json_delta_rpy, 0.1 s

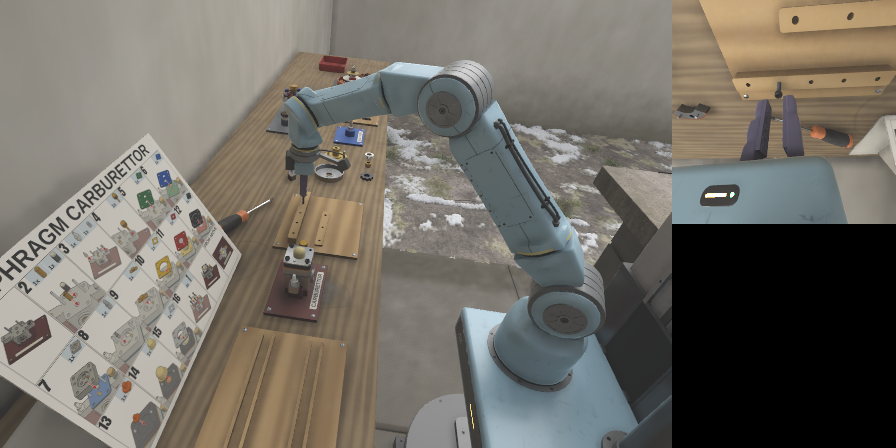R 591 -253 70, 0 -1 -100, -17 99 -1, 15. Camera 450 539 579, 5 -80 -60, -99 -13 8

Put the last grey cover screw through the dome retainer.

{"arm": {"position": {"x": 0.4, "y": -0.3, "z": -3.1}}}
